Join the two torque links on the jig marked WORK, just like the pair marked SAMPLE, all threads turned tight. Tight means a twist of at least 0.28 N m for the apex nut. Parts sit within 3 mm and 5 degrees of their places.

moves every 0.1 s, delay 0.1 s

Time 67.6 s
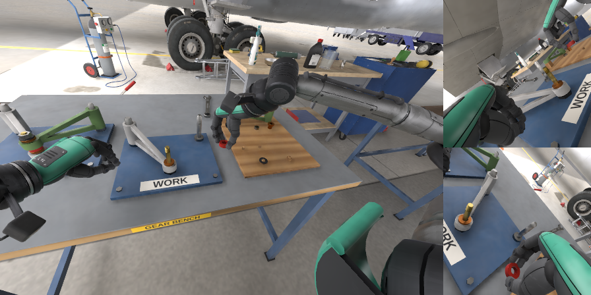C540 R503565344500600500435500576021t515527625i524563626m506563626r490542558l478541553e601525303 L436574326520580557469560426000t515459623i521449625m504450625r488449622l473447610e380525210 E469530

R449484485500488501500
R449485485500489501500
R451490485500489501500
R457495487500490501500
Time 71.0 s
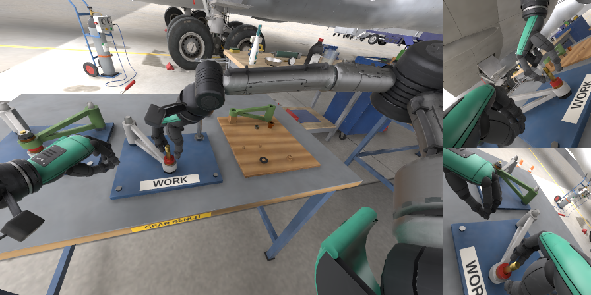C540 R472569338500600500419500558033t514521625i524569626m506569626r490542558l478541553e577510318 L436573325521580557469560426000t515459623i521449625m504450625r488449622l473447610e380525210 E469530

R535488538500509500500l501498504e523507489
R535489538500509500500r500500503e520508490
R536489538500509499500t500501500m500499500l501499503e517508491
R535489538501510500500r500500502e515506491
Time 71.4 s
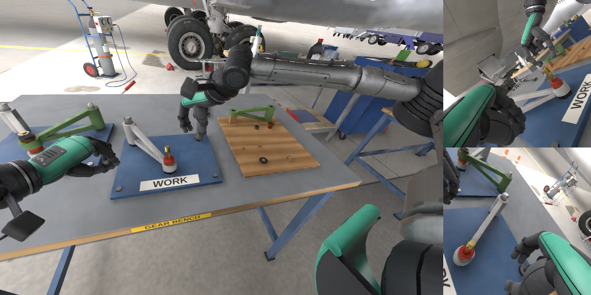C540 R486564353500600500427500568035t515521625i524572626m506572625r490541563l478539558e586514314 L436574326520580557469560426000t515459623i521449625m504450625r488449622l473447610e380525210 E469530

R535491539501510500500
R535492539500510499500r500500501
R536493539500510499500
R536495539500510500500
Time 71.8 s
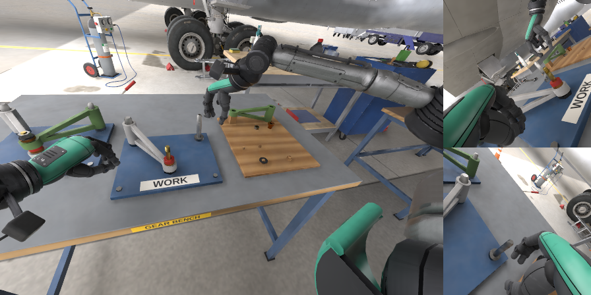C540 R501560370500600500437500578034t515522625i524572626m506571625r490540565l479539559e591517311 L436574326520580557469560426000t515459623i521449625m504450625r488449622l473447610e380525210 E469530

R536496538501509500500
R536498538501509499500e500500500
R535499539501510499500e498497501
R535499539500510500500e495496503
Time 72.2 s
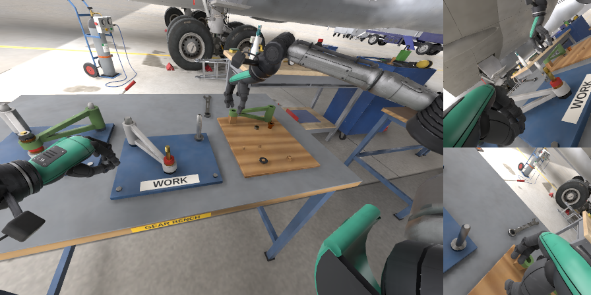C540 R516559386500600500449500586034t515522625i524572626m506571625r490540566l479539559e593518310 L436574326520580557469560426000t515459623i521449625m504450625r488449622l473447610e380525210 E469530

R536501539500510500500
R535501539501510500500
R535501539501510500500
R534504537501509499500
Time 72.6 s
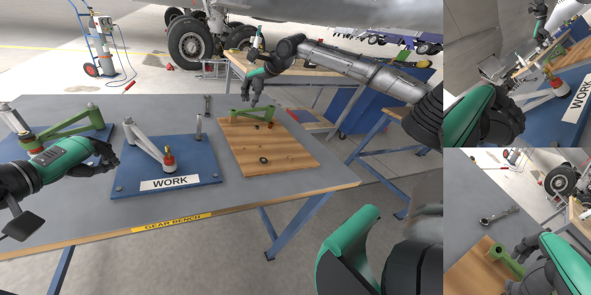C540 R531559402500600500462500592034t515522625i524572626m506571625r490540566l479539559e590517312 L436574326520580557469560426000t515459623i521449625m504450625r488449622l473447610e380525210 E469530

R530508533501508499500
R519512522501506500500
R508515509
R501510501
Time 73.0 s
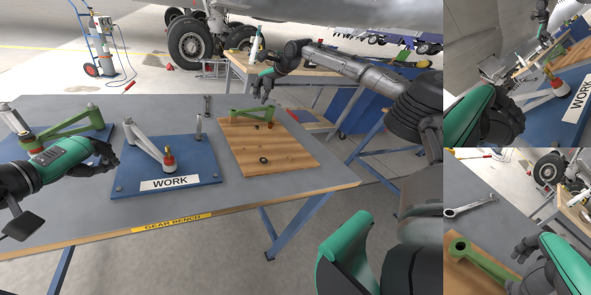C540 R544562416500600500473500596034t515522625i524572626m506571625r490540566l479539559e585518315 L436574326520580557469560426000t515459623i521449625m504450625r488449622l473447610e380525210 E469530

R500504499
hold
hold
R500509500t500503500i500496500m500497500e499499500
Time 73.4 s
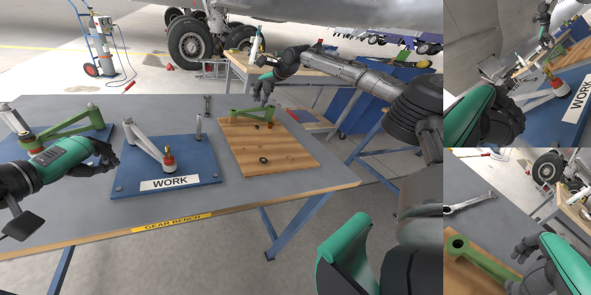C540 R544565416500600500473500596034t515522625i524572626m506571625r490540566l479539559e585519316 L436574326520580557469560426000t515459623i521449625m504450625r488449622l473447610e380525210 E469530

R501518500499499500500t500506500i500494500m500495500
R501518500i500494500
R501513500500500500500t500505500i500494500m500495500
R500507499t500505500i500494500m500495500
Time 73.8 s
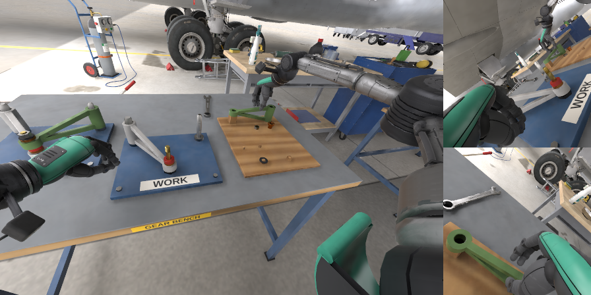C540 R544570416500600499472501596025t515527625i524567626m506567625r490540566l479539559e585519316 L436574326520580557469560426000t515459623i521449625m504450625r488449622l473447610e380525210 E469530

Rt500505500i500494500m500495500
Rt500505500i500494500m500495500
R500499500t500505500i500494500m500495500
Rt500501500i500493500m500495500
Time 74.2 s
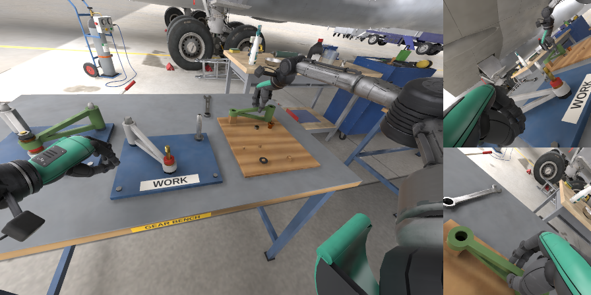C540 R544572416500600500473500596013t515532625i524560626m506561625r490540566l479539559e585520316 L436574326520580557469560426000t515459623i521449625m504450625r488449622l473447610e380525210 E469530

Ri499499499m500495500
Rt501507498i499495498m500498499
Rt502517495i498493497m500496497r500500498l500500498
Rt503525491i498489496m500493495r500500497
